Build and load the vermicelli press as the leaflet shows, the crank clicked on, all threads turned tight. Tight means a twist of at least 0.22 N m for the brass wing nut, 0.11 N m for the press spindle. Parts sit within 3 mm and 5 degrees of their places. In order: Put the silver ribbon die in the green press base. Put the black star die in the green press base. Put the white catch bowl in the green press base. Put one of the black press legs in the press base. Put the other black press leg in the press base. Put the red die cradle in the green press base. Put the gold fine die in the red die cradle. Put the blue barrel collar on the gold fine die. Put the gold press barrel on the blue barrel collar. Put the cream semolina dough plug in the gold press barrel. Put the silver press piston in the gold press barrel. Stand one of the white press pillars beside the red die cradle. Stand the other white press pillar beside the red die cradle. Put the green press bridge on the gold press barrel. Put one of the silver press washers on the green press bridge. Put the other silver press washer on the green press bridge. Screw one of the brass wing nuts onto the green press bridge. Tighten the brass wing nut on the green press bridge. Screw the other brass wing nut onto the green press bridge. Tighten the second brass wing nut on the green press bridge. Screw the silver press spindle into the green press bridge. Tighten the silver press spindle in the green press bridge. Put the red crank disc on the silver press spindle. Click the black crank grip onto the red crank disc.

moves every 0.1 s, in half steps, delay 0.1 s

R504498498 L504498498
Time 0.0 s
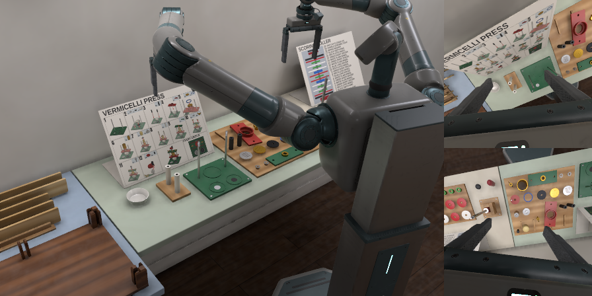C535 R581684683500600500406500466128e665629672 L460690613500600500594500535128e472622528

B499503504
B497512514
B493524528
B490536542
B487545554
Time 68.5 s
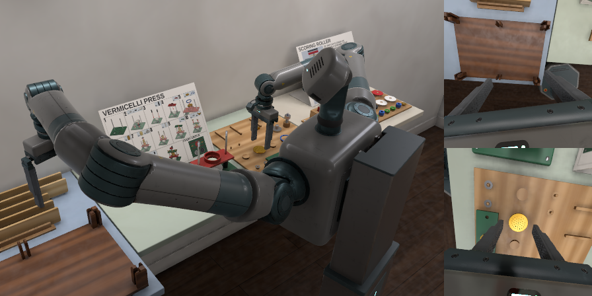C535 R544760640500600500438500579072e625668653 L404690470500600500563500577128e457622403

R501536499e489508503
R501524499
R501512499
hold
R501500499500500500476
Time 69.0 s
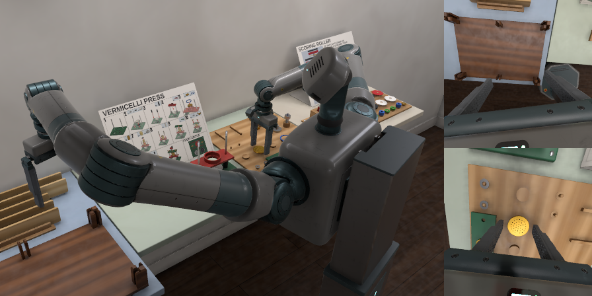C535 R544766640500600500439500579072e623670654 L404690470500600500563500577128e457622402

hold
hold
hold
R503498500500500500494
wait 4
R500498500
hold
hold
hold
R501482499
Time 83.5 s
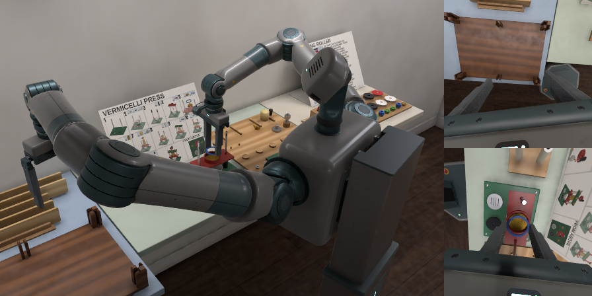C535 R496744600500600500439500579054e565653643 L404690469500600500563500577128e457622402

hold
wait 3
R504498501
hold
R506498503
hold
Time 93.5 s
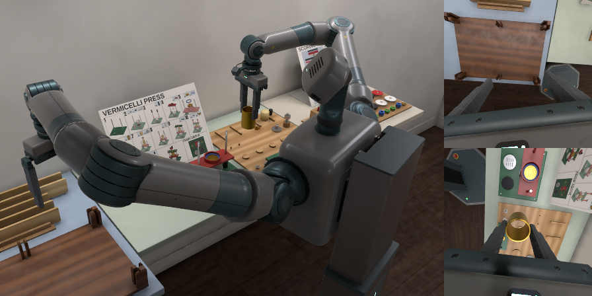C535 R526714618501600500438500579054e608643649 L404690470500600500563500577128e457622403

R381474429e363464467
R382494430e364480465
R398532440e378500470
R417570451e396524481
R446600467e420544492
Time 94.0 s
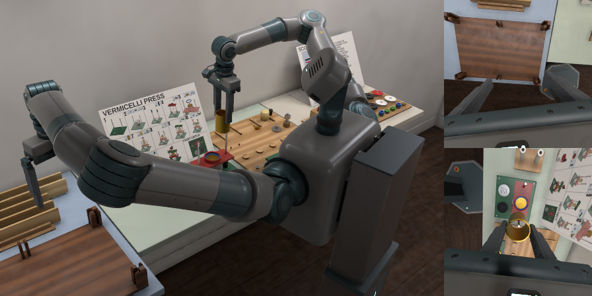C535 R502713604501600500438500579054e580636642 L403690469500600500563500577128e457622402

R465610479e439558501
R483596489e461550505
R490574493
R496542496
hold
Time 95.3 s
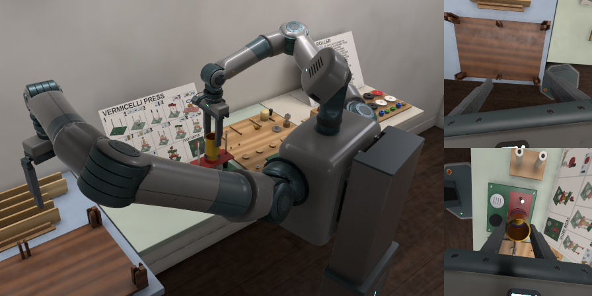C535 R495734600500600500438500579054e567646642 L404690469500600500563500577128e457622402

hold
hold
R503506500
R503514500
R503520500
R503520500
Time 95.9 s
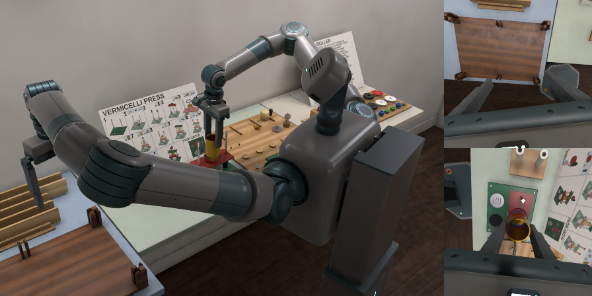C535 R496735601500600500438500579054e567646642 L404690469500600500563500577128e457622402

R503518500
R503516500
R503510500
R503506500
R503500500
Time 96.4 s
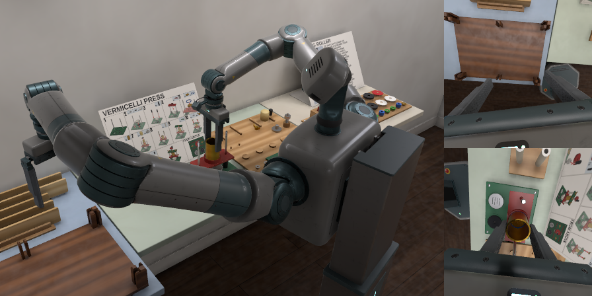C535 R496739601500600500438500579054e566649643 L404690469500600500563500577128e457622402

hold
hold
R503498500500500500513
hold
hold
hold
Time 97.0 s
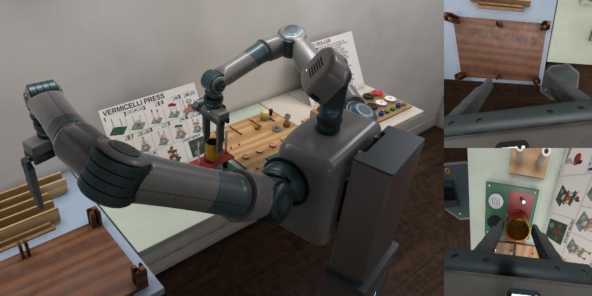C535 R496739600500600500438500579067e566649643 L404690469500600500563500577128e457622402

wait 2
R503482500
R503464500
R503438503
R509422508e521460495
R521416536e545460504
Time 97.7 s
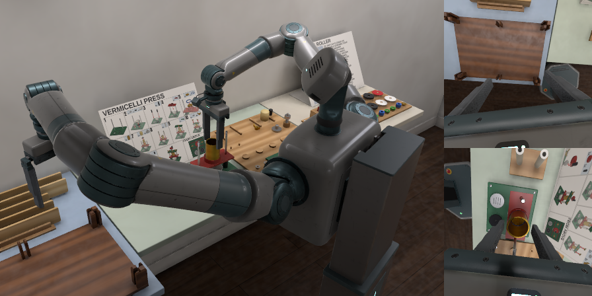C535 R496734601500600500438500579067e567647642 L404690469500600500563500577128e457622402

R538424565e569470514
R554446592
R563470609500500500492
R569496617
R568512619e592532530
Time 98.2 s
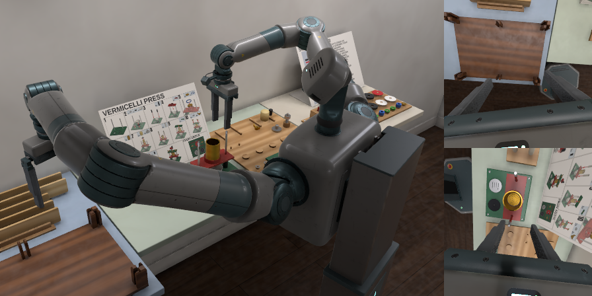C535 R504722616500600500438500579059e581642645 L404690469500600500563500577128e457622402

R568526619e589536527
R566534617e582540523
R568538616e577540519
R568542616e573540515
R568542616e567540513
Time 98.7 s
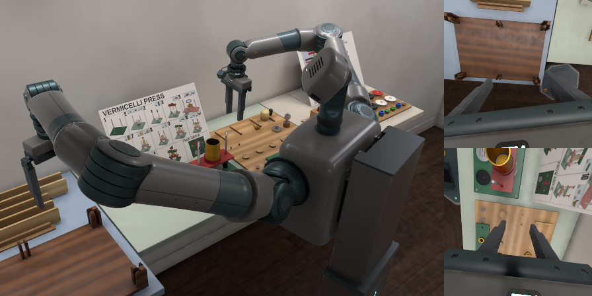C535 R516727638500600500438500579059e600650651 L404690469500600500563500577128e457622402

R566540614e561538510
R566540614e556536507
R566540614e550534505
R565540616e543534504
R565540616e536532503
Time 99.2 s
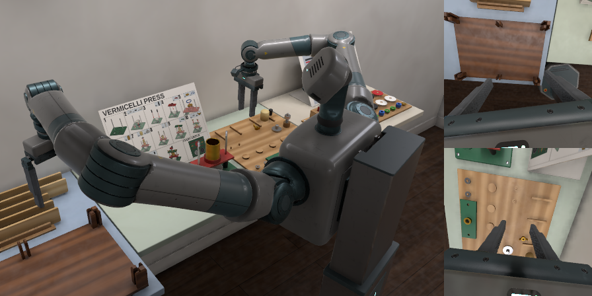C535 R530736664500600500438500579059e613657653 L404690470500600500563500577128e457622402

R566540614e531528501
R566540614
R566540614
R566540614
R563536609
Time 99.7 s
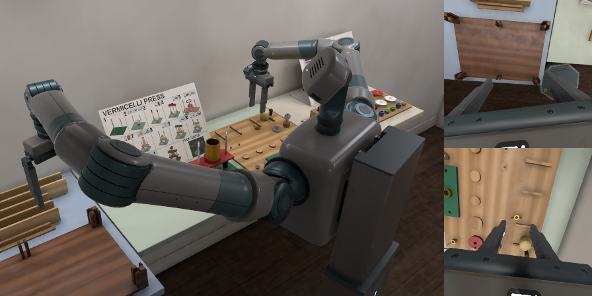C535 R544745688500600499438501579059e620664653 L404690470500600500563500577128e457622402

R555532599
R546526580
R532518559
R520510534
R509504517501500501500
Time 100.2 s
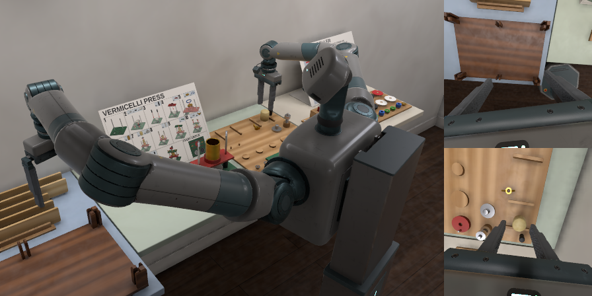C535 R554751706500600499438501579059e620669654 L404690470500600500563500577128e457622402

hold
hold
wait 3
R498496496
hold
R498496496
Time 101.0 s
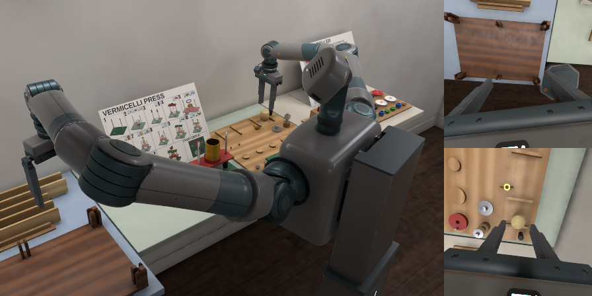C535 R554752707500600500438500579059e620670654 L404690470500600500563500577128e457622402

hold
hold
hold
R501508499
R501520499e487502502
R501532499
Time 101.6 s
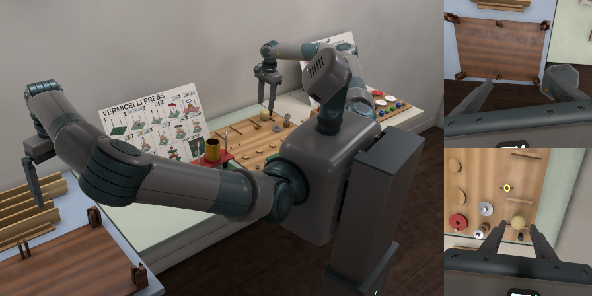C535 R554752707500600500438500579059e620669654 L404690470500600500563500577128e457622402

R501538499
R503534500
R504528498
hold
R503508497
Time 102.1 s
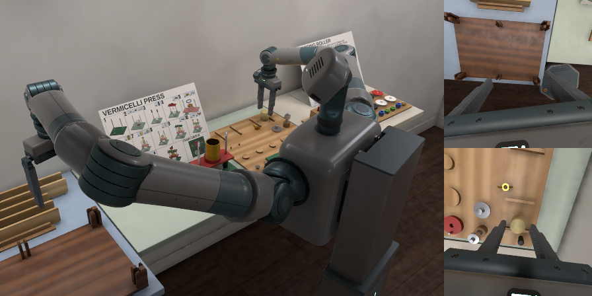C535 R554758707500600500438500579059e618671654 L404690470500600500563500577128e457622402

hold
R501500499500500500477
hold
hold
hold
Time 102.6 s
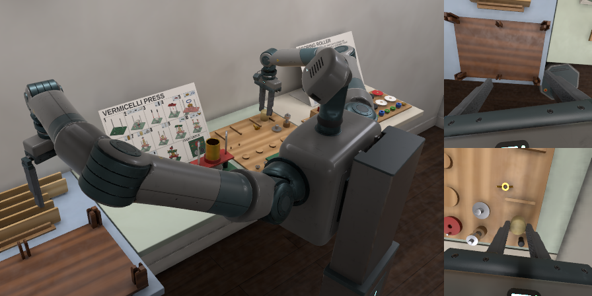C535 R554760707500600500438500579039e618672654 L404690470500600500563500577128e457622402

hold
hold
R501480499
R500462497
R498438493500500500497
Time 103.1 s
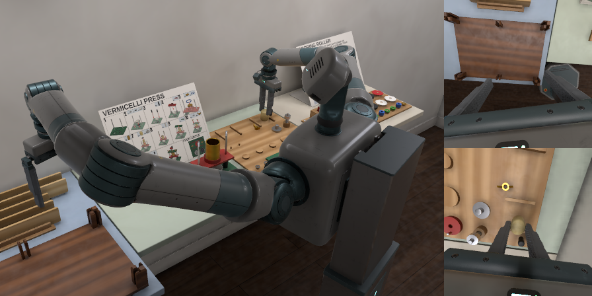C535 R554759707500600500438500579037e618672654 L404690470500600500563500577128e457622402

R492424482500500500496
R478424456500500500509
R463432428
R455446413
R467466435
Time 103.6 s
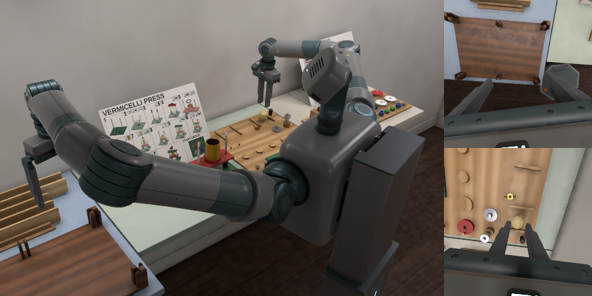C535 R550745699500600500438500579036e621667654 L404690470500600500563500577128e457622402

hold
R497494489
hold
R501498499500500500500
Re492492500
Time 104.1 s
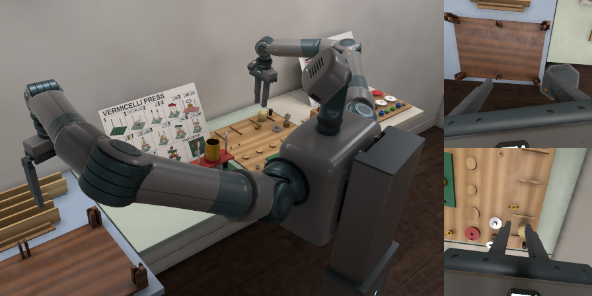C535 R547742693500600500438500579036e621665653 L404690470500600500563500577128e457622402

hold
hold
hold
hold
R494492483
R484484467
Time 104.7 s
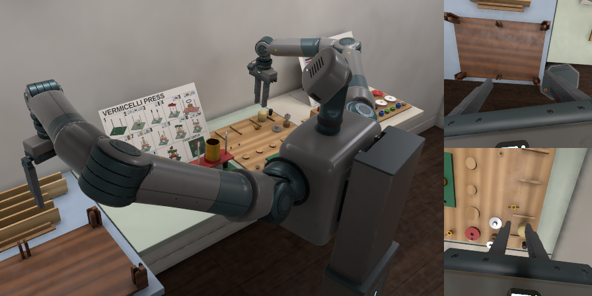C535 R547742693500600500438500579036e621664653 L404690470500600500563500577128e457622402

R469472439
R457462417
R446454396
R441450387e467466497
R438448381
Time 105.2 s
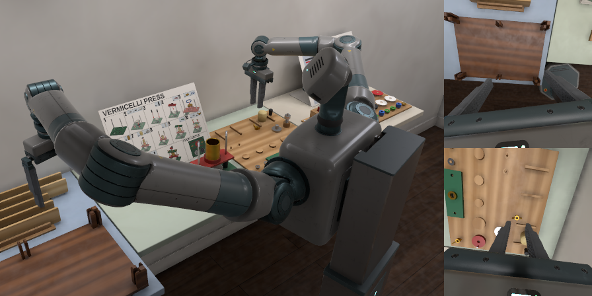C535 R540737681500600500438500579036e620661653 L404690470500600500563500577128e457622402

R438448378
R436448377
R438448378e439458493
R438446378
R436446377
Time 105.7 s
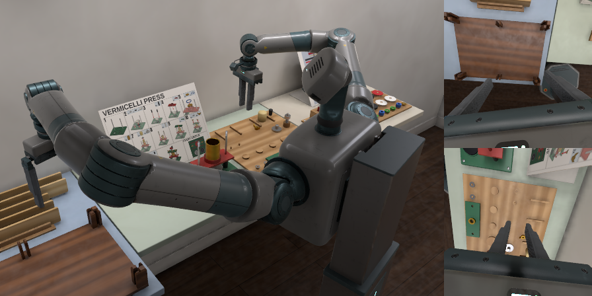C535 R526727657500600501438499579036e612653652 L404690470500600500563500577128e457622402

R436448377
R435448378e418452480
R438450378e412450474
R436454377e408452470
R436466374e405458468
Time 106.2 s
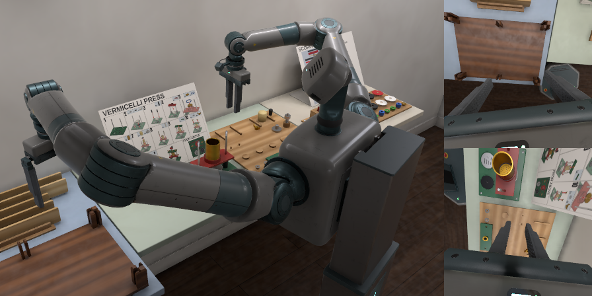C535 R513716632500600501438500579036e596643649 L404690469500600500563500577128e457622402

R435482376
R438508384
R444530395
R461542418
R475542445
